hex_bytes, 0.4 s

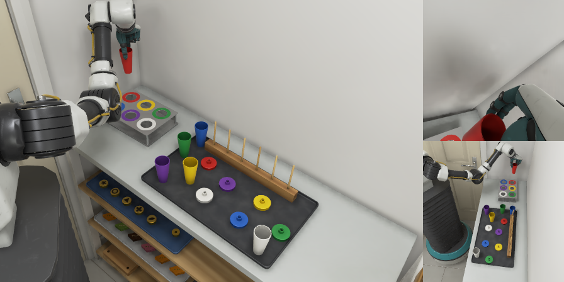R -268 714 1233, 0 100 0, -11 0 99, 38, tips 15 20 124, 24 72 125, 7 73 125, -10 43 56, -22 42 51. Base. Camera 1815, 3 67 74, 100 -5 0

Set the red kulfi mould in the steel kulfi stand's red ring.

7EF7C19C3800800800C34800800800800800800800800800800800800800800800800800800
